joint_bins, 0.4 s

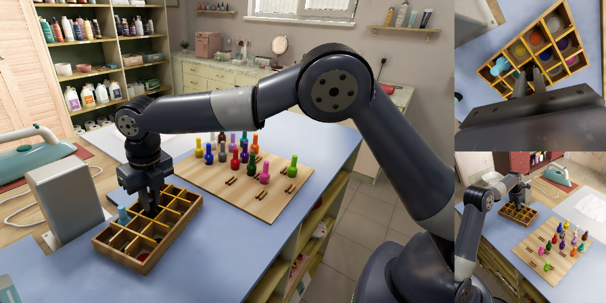R joints -25 55 46 -2 75 30, 625 257 79, 7 -1 -100, -8 -100 0, 15. Torso joints 530. Base. Camera 205 499 492, 53 -68 -51, -78 -63 2

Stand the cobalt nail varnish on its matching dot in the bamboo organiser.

128 129 128 128 127 128 71 128 128 128 128
